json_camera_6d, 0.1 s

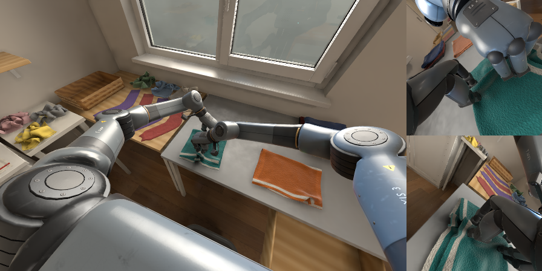R -21 74 687, -4 63 78, -89 -38 26, 5, tips 14 27 124, 23 46 124, 6 51 126, -13 48 121. L 37 4 748, 2 66 75, -88 -34 32, 5, tips 15 -29 124, 24 -50 125, 6 -50 125, -13 -48 122. Base. Head 22 50. Camera 1372, 0 -64 -77
{"right": {"position": [-0.021, 0.074, 0.687], "rotation": [-0.459, 0.682, -0.569, -0.888, -0.378, 0.262], "gripper": 0.005, "thumb": [0.014, 0.027, 0.124], "index": [0.023, 0.046, 0.124], "middle": [0.006, 0.051, 0.126], "ring": [-0.013, 0.048, 0.121]}, "left": {"position": [0.037, 0.004, 0.748], "rotation": [-0.467, 0.667, -0.580, -0.884, -0.338, 0.323], "gripper": 0.005, "thumb": [0.015, -0.029, 0.124], "index": [0.024, -0.050, 0.125], "middle": [0.006, -0.050, 0.125], "ring": [-0.013, -0.048, 0.122]}, "base": [0.000, 0.000, 0.000], "head": [0.383, 0.873]}

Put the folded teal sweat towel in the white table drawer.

{"right": {"position": [-0.021, 0.067, 0.678], "rotation": [-0.458, 0.681, -0.571, -0.888, -0.378, 0.262], "gripper": 0.000, "thumb": [0.020, 0.058, 0.113], "index": [0.022, 0.033, 0.117], "middle": [0.006, 0.040, 0.121], "ring": [-0.013, 0.048, 0.121]}, "left": {"position": [0.038, -0.004, 0.739], "rotation": [-0.467, 0.668, -0.580, -0.884, -0.337, 0.324], "gripper": 0.000, "thumb": [0.020, -0.059, 0.113], "index": [0.023, -0.032, 0.116], "middle": [0.006, -0.040, 0.120], "ring": [-0.013, -0.048, 0.121]}, "base": [0.000, 0.000, 0.000], "head": [0.381, 0.872]}
